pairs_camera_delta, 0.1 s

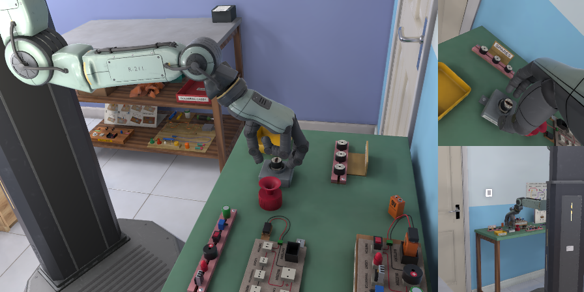R 120 23 828, 14 84 52, 95 4 -32, 51, tips 19 21 149, 31 91 150, 8 91 150, -14 48 80. Base. Camera 529, -10 -84 -53

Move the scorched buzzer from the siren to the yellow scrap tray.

position x=+0 y=+3 z=+2 rotation rx=+0.3 ry=+0.0 rz=-0.1 thumb thumb_x=+0 thumb_y=+0 thumb_z=+0 index index_x=+0 index_y=+0 index_z=+0 middle middle_x=+0 middle_y=+0 middle_z=+0 ring ring_x=+0 ring_y=+0 ring_z=+0 | base forward=+0 left=+0 turn_left=+0.0
